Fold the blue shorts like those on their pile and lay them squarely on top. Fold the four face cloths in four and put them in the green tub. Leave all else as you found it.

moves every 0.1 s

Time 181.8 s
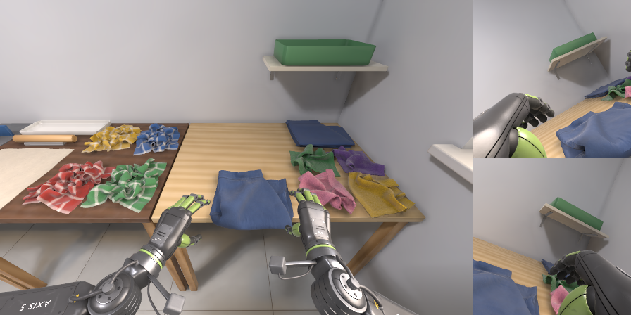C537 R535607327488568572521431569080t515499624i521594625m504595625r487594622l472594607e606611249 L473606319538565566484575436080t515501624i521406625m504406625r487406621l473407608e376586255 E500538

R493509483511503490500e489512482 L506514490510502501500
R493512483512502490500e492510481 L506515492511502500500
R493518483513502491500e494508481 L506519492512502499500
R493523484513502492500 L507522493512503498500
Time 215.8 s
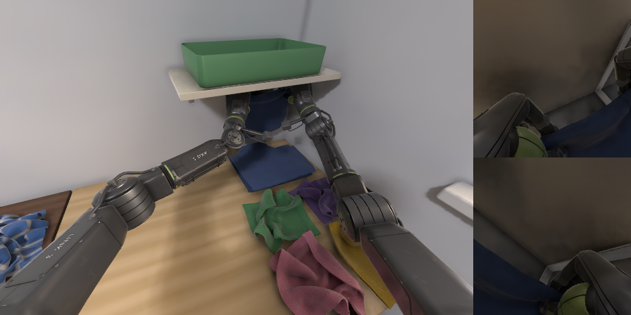C538 R540556429470524592493403523004t515534625i521553626m501553627r487548622l473549609e564581306 L502556412512524596497597476004t517472624i521452625m507452626r488455621l472412610e440574307 E500538

hold
hold
hold
hold
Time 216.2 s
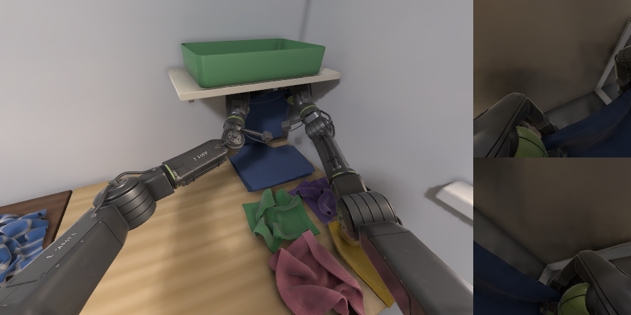C538 R540557429470524592493403523004t515534625i521553626m501553627r487548622l473549609e563580306 L502557413512524596497597476004t517472624i521452625m507452626r488455621l472412610e441574306 E500538

hold
hold
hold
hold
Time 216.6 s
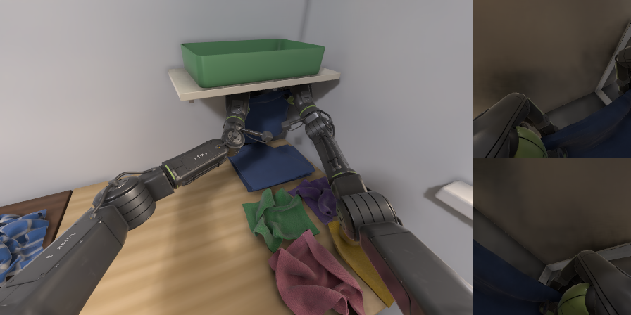C538 R540557429470524592493403523004t515534625i521553626m501553627r487548622l473549609e563580306 L501557413512524596497597476004t517472624i521452625m507452626r488455621l472412610e441574307 E500538

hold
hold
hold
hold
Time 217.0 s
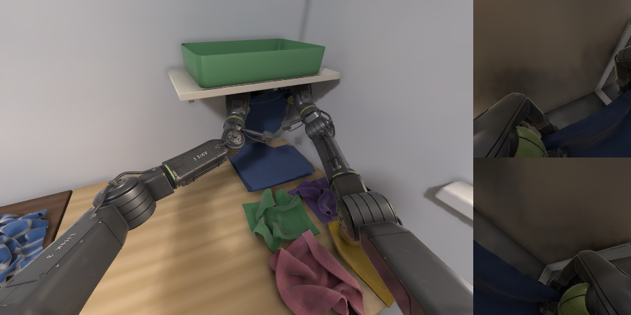C538 R540557429470524592493403523004t515534625i521553626m501553627r487548622l473549609e563580306 L502557413512524596497597476004t517472624i521452625m507452626r488455621l472412610e441574306 E500538

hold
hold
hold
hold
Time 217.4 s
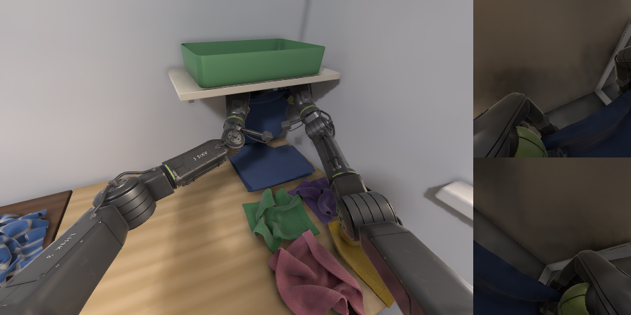C538 R540557429470524592493403523004t515534625i521553626m501553627r487548622l473549609e563580306 L502557413512524596497597476004t517472624i521452625m507452626r488455621l472412610e441574306 E500538

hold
R499498498
hold
hold
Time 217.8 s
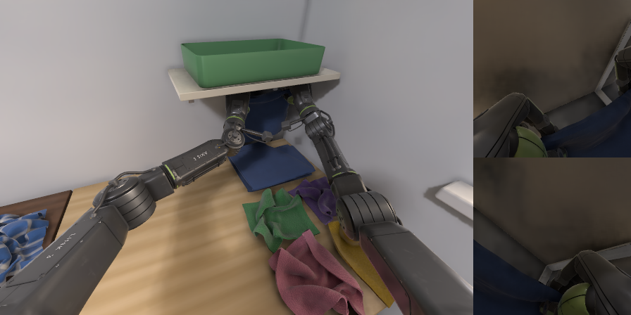C538 R540557429470524592493403523004t515534625i521553626m501553627r487548622l473549609e563580306 L502557413512524596497597476004t517472624i521452625m507452626r488455621l472412610e441574306 E500538

hold
hold
hold
hold
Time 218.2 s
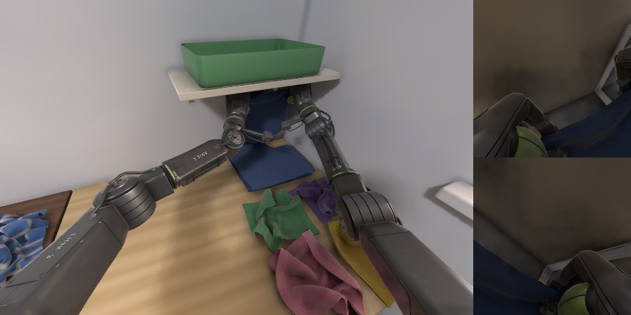C538 R540557429470524592493403523004t515534625i521553626m501553627r487548622l473549609e563580306 L502557413512524596497597476004t517472624i521452625m507452626r488455621l472412610e441574306 E500538

hold
hold
hold
hold
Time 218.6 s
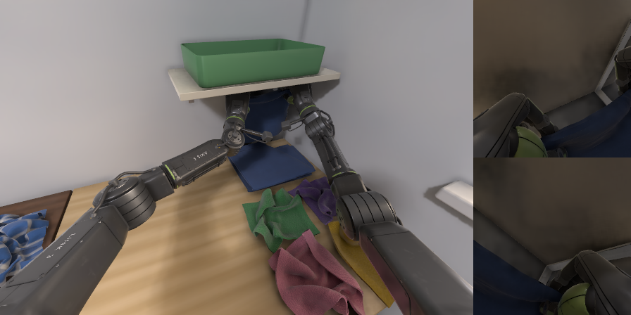C538 R540557429470524592493403523004t515534625i521553626m501553627r487548622l473549609e563580306 L502557413512524596497597476004t517472624i521452625m507452626r488455621l472412610e441574306 E500538

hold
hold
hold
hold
